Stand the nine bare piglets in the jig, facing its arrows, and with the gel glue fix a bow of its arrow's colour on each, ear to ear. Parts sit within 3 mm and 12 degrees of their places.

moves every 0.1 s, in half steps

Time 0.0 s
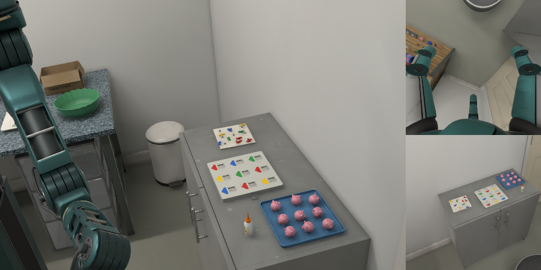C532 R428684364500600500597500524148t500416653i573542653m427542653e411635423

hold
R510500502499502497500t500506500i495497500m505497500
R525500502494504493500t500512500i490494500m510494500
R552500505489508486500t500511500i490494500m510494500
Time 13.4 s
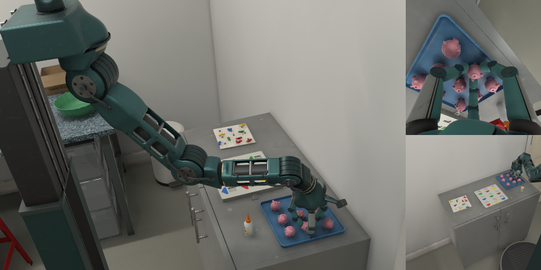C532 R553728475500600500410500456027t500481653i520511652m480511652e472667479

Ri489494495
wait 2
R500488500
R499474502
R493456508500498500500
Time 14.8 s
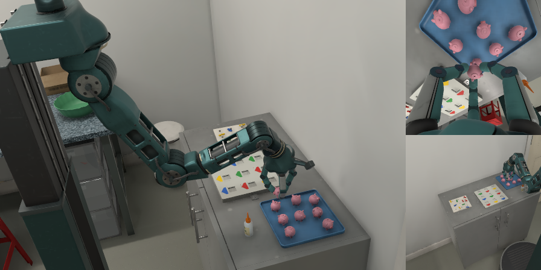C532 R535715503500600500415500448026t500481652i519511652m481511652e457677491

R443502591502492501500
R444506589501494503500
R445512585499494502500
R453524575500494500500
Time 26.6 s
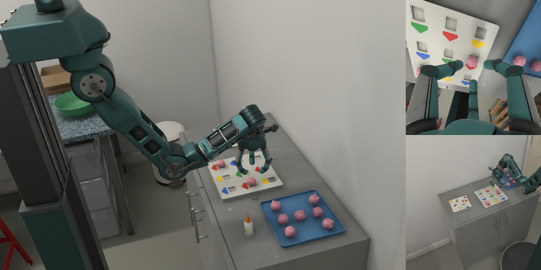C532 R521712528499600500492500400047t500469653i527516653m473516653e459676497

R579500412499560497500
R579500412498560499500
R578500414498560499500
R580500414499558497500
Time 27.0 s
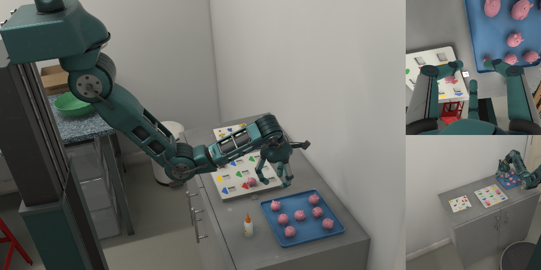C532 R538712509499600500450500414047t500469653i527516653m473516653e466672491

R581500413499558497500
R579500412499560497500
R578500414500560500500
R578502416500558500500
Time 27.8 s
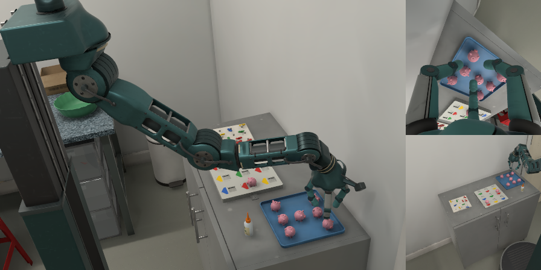C532 R567715477499600501404499472047t500469653i527516653m473516653e485656480

R508510494499508497500
hold
R499500502
hold
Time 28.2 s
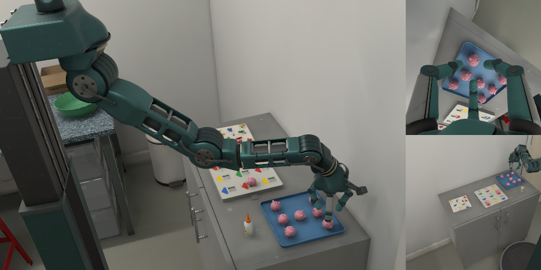C532 R568716476500600500403500476047t500469653i527516653m473516653e485655480

R500502500
R500514500
R501528503
R499542502
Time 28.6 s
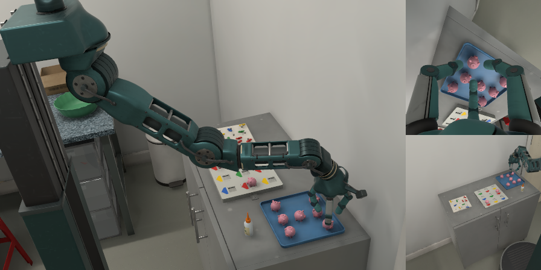C532 R568720476500600501403500476047t500469653i527516653m473516653e485655480

R500550500
R500544500
R500528500
R500512500
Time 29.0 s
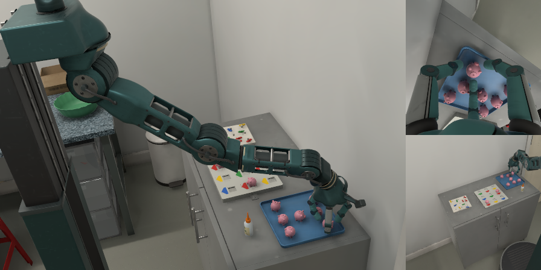C532 R568728476500600500403500476047t500469653i527516653m473516653e487652480

hold
hold
R500500500t500503500i497498500m503498500
Rt500505500i495497500m505497500
Rt500505500i495497500m505497500
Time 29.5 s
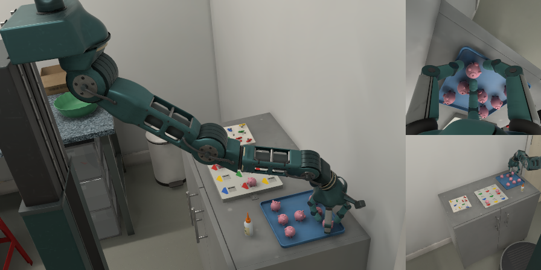C532 R568728476500600500403500476041t500471653i525514653m475514653e488652480

Rt500505500i495497500m505497500
Rt500505500i495497500m505497500
Rt500505500i495497500m505497500
Rt500505500i495497500m505497500
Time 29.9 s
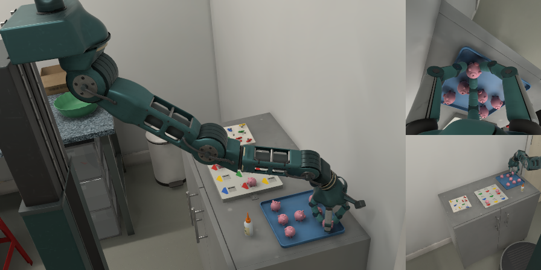C532 R568728476500600500403500476029t500477653i520511653m480511653e488652480

Rt500501499i497498498m503498498
Rt500504498i493496496m507496496
Rt500508496i489494494m511494494
Rt500509496i488493494m512493494
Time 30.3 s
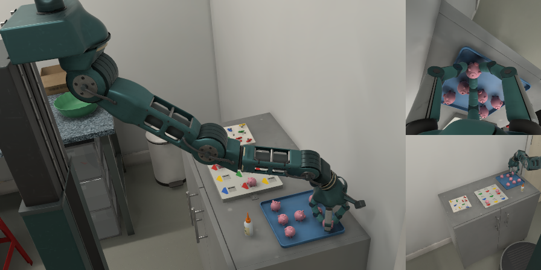C532 R568728476500600500403500476027t500478652i518511652m482511652e488652480

hold
hold
R500486500
R500474500498496499500
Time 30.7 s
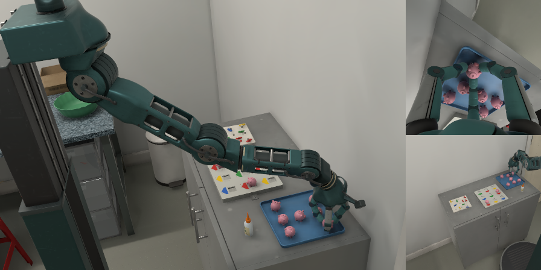C532 R568727476500600500403500476026t500478652i518511652m482511652e487652480

R499462502497470497500
R496456507494442494500
R489456515492420493500
R480462529490408491500
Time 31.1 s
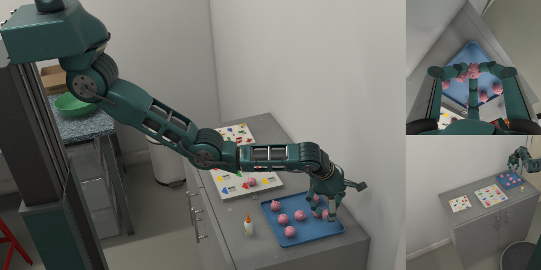C532 R567719478505600497418502443026t500478652i518511652m482511652e485655479

R476472541490404491500
R472486548490404491500
R471494552492404491500
R470500553492404491500
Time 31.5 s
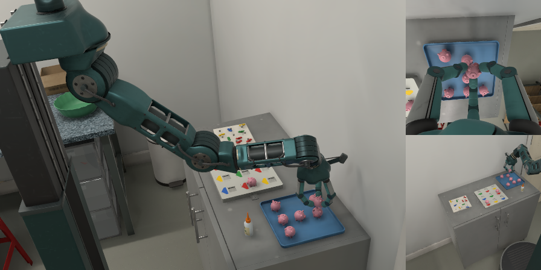C532 R561714487515599496475500403026t500478652i518511652m482511652e483658481

R471502552490406493500
R471500550489406494500
R471500550487404496500
R473500550484406499500
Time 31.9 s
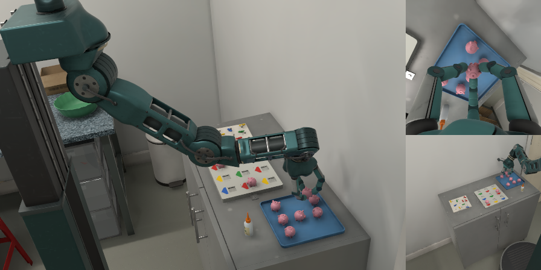C532 R555715498522598501543492410026t500478652i518511652m482511652e485656485

R477500545486420506500
R481498538488432511500
R481502538489430513500
R482504543488424511500
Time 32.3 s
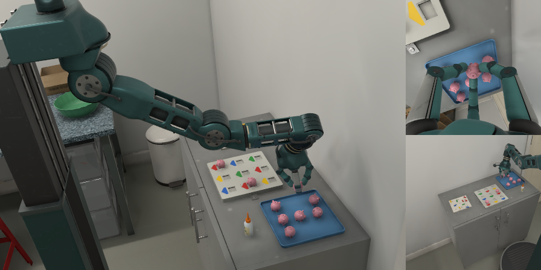C532 R551715507515599502585489448026t500478652i518511652m482511652e492646493

R487508548487416500500
R489514553489410490500
R487516553492406491500
R485510548492404498500
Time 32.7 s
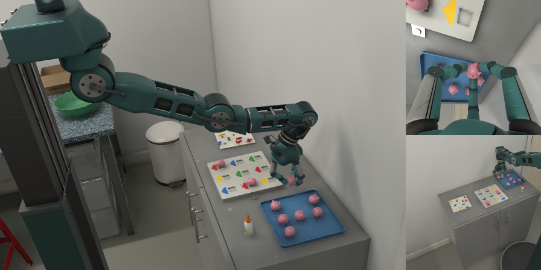C532 R548718517516599504598484511026t500478652i518511652m482511652e494641504

R481502544493404502500
R473500544491406508500
R465494543489406513500
R463490543486408517500
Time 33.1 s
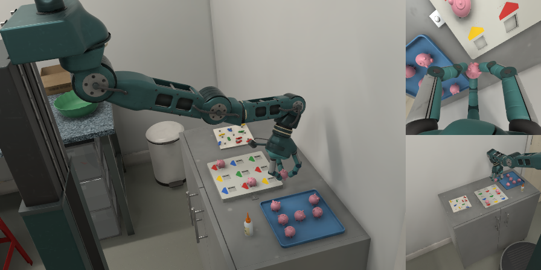C532 R543717527507600507568491573026t500478652i518511652m482511652e491641514

R462500538487414513500
R467510531492424506500
R475522519496438501500
R488524511499448496500
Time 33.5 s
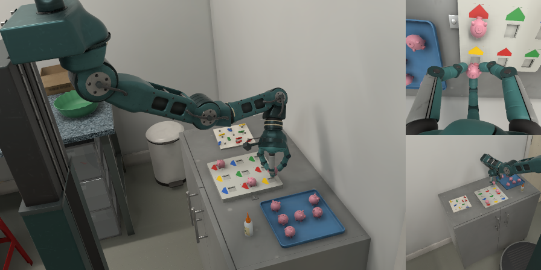C532 R536719533499600501519499598026t500478652i518511652m482511652e482651520

R496524505499458497500
R499520504498470499500
R499510502498484499500
R500504500500494500500
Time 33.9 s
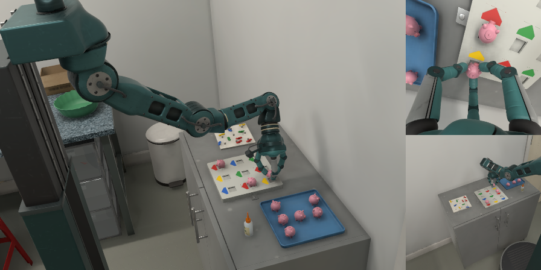C532 R535723534500600500496500600026t500478652i518511652m482511652e477656520

hold
hold
R500504500
R500510500
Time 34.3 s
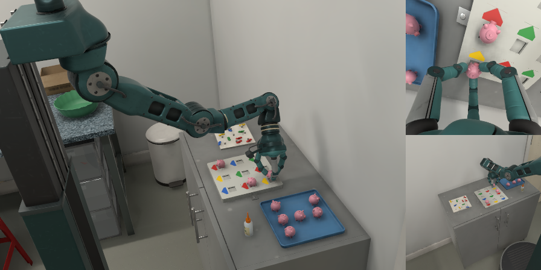C532 R535723534500600500495500600026t500478652i518511652m482511652e477656520

R500514500i490493495m510493495
R500514500t500506498i492495497m508495497
Rt500502499i497498499m503498499
Rt500499500i501500500m499500500
